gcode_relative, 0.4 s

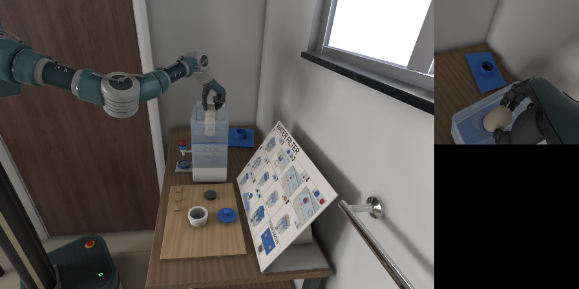R 711 -243 265, -9 15 -98, 99 -9 -11, 36, tips 15 21 125, 24 73 126, 6 71 125, -10 40 66, -22 39 59. Base. Camera 138 -1043 628, 53 70 -49, 80 -60 0

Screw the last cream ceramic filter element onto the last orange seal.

G91 G1 X-1.5 Y0.2 Z-0.2 A-0.1 B0.6 C-39.3 S18.9
M100 (thumb) 0.3 11.9 -3.2
M100 (index) -1.1 -7.3 -2.1
M100 (middle) -0.8 -7.1 -2.1
M100 (ring) 0.1 0.0 -4.9
M100 (little) 0.7 0.9 -4.3
